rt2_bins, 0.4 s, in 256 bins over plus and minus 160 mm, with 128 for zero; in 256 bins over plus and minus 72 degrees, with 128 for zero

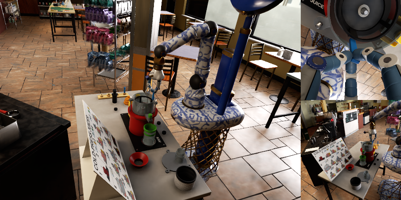R 368 3 295, 2 -5 -100, 1 -100 5, 1, tips 0 -6 145, 10 6 146, -7 4 146. Base. Camera 834 1052 878, -34 -80 -50, -94 34 9

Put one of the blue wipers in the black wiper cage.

0 131 128 112 128 128 128 255 128 128 128 127 128 128 128 128 128 128 128 128
